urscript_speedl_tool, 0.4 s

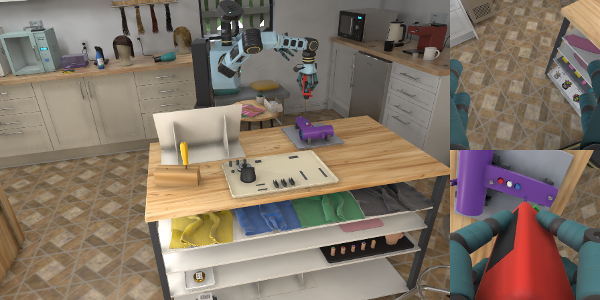R 397 531 1671, 0 100 0, -48 0 88, 18, tips 19 -17 130, 19 17 130, -19 18 130, -19 -17 130. L 422 477 2251, 73 61 -31, -39 0 -92, 112, tips 19 66 131, 19 -66 131, -19 -66 131, -19 66 131. Base. Camera 793, -3 46 89, 100 6 0

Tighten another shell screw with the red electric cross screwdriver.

speedl(in_tool([-0.022, 0.081, 0.051, 0.00, 0.00, 0.00]), a=5) # right
rq_move(247) # right
set_thumb([0.000, 0.000, 0.000]) # right
set_index([0.000, 0.002, 0.002]) # right
set_middle([0.000, 0.000, 0.000]) # right
set_ring([0.000, 0.000, 0.000]) # right
speedl(in_tool([0.000, -0.001, 0.000, 0.00, 0.00, 0.00]), a=5) # left
rq_move(0) # left
set_thumb([0.000, 0.000, 0.000]) # left
set_index([0.000, 0.000, 0.000]) # left
set_middle([0.000, 0.000, 0.000]) # left
set_ring([0.000, 0.000, 0.000]) # left
set_base([0.000, 0.000, 0.000])
